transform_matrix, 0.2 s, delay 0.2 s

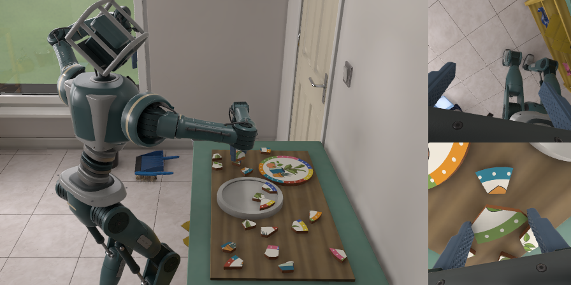R 495 -229 85, 1 -1 -100, -99 -13 -1, 70. L 329 301 399, 0 -1 -100, 0 -100 1, 110. Base. Camera -791 -1342 1033, 63 62 -47, 70 -71 1
right matrix: 0.131 -0.991 0.013 0.495 -0.991 -0.131 -0.005 -0.229 0.007 -0.012 -1.000 0.085; gripper: 0.070
left matrix: 1.000 -0.001 0.001 0.329 -0.001 -1.000 -0.009 0.301 0.001 0.009 -1.000 0.399; gripper: 0.110
base: 0.000 0.000 0.000

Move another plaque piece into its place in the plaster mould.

right matrix: -0.317 -0.948 0.006 0.398 -0.948 0.317 -0.006 -0.304 0.004 -0.008 -1.000 0.082; gripper: 0.062
left matrix: 1.000 -0.001 0.002 0.329 -0.001 -1.000 -0.008 0.301 0.002 0.008 -1.000 0.399
